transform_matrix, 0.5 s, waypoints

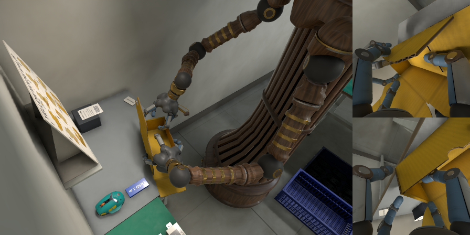R 685 54 863, 46 10 -89, 86 22 47, 133, tips 0 -72 179, 47 -1 171, 3 80 178, -46 0 175. L 679 231 862, 17 -83 -54, -26 49 -83, 96, tips 0 56 178, 79 -2 180, 0 -60 179, -76 7 180. Base. Camera 752 856 1808, -14 -65 -75, -99 14 6
right matrix: -0.242 0.857 0.455 0.685 0.970 0.222 0.097 0.054 -0.018 0.465 -0.885 0.863; gripper: 0.133; thumb: 0.000 -0.072 0.179; index: 0.047 -0.001 0.171; middle: 0.003 0.080 0.178; ring: -0.046 0.000 0.175
left matrix: -0.951 -0.262 0.166 0.679 -0.280 0.491 -0.825 0.231 0.135 -0.831 -0.540 0.862; gripper: 0.096; thumb: 0.000 0.056 0.178; index: 0.079 -0.002 0.180; middle: 0.000 -0.060 0.179; ring: -0.076 0.007 0.180
base: 0.000 0.000 0.000

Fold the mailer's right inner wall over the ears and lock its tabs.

right matrix: -0.475 0.737 0.481 0.689 0.865 0.490 0.104 0.055 -0.159 0.465 -0.871 0.867; gripper: 0.135; index: 0.041 0.000 0.173; middle: 0.000 0.082 0.178; ring: -0.046 0.000 0.177
left matrix: -0.947 -0.276 0.168 0.679 -0.286 0.477 -0.831 0.231 0.149 -0.835 -0.530 0.860; gripper: 0.111; thumb: 0.000 0.071 0.179; index: 0.075 -0.001 0.178; ring: -0.067 0.008 0.180
